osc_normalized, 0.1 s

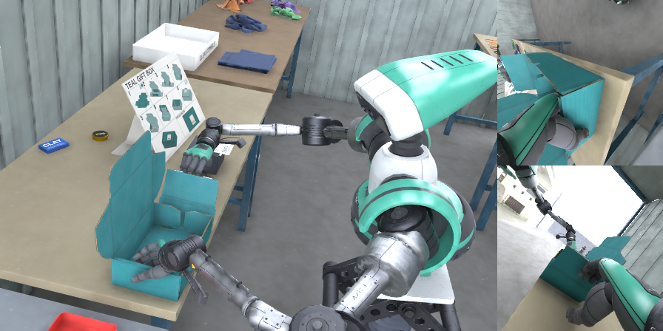R 569 -150 887, 3 62 -78, 5 78 62, 63, tips 15 8 124, 21 85 125, 4 86 126, -12 86 121, -26 82 111. L 609 206 841, 78 9 -62, 17 92 35, 4, tips 16 -34 124, 22 -56 125, 4 -51 121, -12 -53 122, -28 -54 110. Base. Camera 307 1053 1683, 8 -86 -50, -98 -17 12

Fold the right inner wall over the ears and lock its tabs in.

[0.000, 0.100, 0.016, 0.076, 0.003, 0.001, -0.30, 0.000, 0.000, 0.000, 0.000, 0.000, 0.000, 0.000, 0.000, 0.000, 0.000, 0.000, 0.000, 0.000, 0.000, 0.000, 0.000, 0.000, 0.000, 0.000, 0.000, 0.000, 1.00, 0.000, 0.000, 0.000, 0.000, 0.000, 0.000, -0.002, 0.006, -0.005, 0.000, 0.000, 0.000, 0.000, 0.000, 0.000, 0.000, 0.000, 0.000]
